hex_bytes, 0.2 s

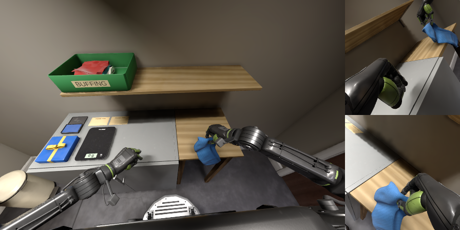R 184 522 296, -19 98 1, -28 -6 96, 0, tips 15 37 123, 16 56 124, 7 45 63, -10 43 56, -22 42 51. L -160 568 222, 31 86 39, -54 50 -68, 0, tips 21 -44 80, 18 -47 124, 6 -43 74, -10 -40 66, -22 -38 60. Base. Camera 1441, 0 74 67, 100 0 0

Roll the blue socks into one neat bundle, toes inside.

7678F371572C7798DBFE6800800800800800800800800800800800800800800800800800800800800800FFF800800800800800800800800800800800800800800800800800800
